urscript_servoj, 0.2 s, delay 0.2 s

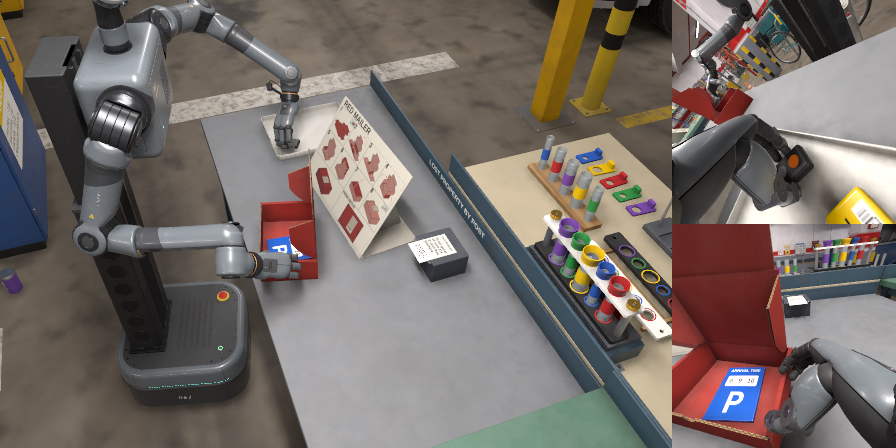R joints -26 13 12 122 55 -66 6, 396 -283 90, 0 64 -77, 99 -11 -8, 56, tips 17 11 123, 27 82 125, 6 83 125, -16 84 121. L joints 27 71 -56 89 118 -60 -114, 431 330 22, 14 -7 -99, 38 92 -2, 39, tips 17 -16 123, 26 -71 126, 6 -72 125, -15 -69 121. Torso joints 766. Base. Camera 460 -1392 1353, 6 70 -71, 100 -9 0
servoj([-0.4574, 0.2337, 0.2056, 2.1314, 0.9630, -1.1576, 0.1130]) # right
rq_move(107) # right
set_thumb([0.017, 0.011, 0.123]) # right
set_index([0.027, 0.082, 0.125]) # right
set_middle([0.006, 0.083, 0.125]) # right
set_ring([-0.016, 0.084, 0.121]) # right
servoj([0.4769, 1.2441, -0.9856, 1.5618, 2.0579, -1.0544, -1.9904]) # left
rq_move(151) # left
set_thumb([0.017, -0.016, 0.123]) # left
set_index([0.026, -0.071, 0.126]) # left
set_middle([0.006, -0.072, 0.125]) # left
set_ring([-0.015, -0.069, 0.121]) # left
set_torso([0.766])
set_base([0.000, 0.000, 0.0000])

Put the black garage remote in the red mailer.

servoj([-0.4572, 0.2326, 0.2036, 2.1194, 0.9635, -1.1497, 0.0965]) # right
rq_move(106) # right
set_thumb([0.010, 0.011, 0.123]) # right
set_index([0.027, 0.083, 0.125]) # right
set_middle([0.006, 0.084, 0.124]) # right
set_ring([-0.016, 0.083, 0.121]) # right
servoj([0.4785, 1.2408, -0.9899, 1.5578, 2.0477, -1.0493, -1.9881]) # left
rq_move(201) # left
set_thumb([0.019, -0.034, 0.120]) # left
set_index([0.025, -0.058, 0.122]) # left
set_middle([0.006, -0.066, 0.123]) # left
set_ring([-0.015, -0.067, 0.120]) # left
set_base([0.000, 0.000, -0.0002])
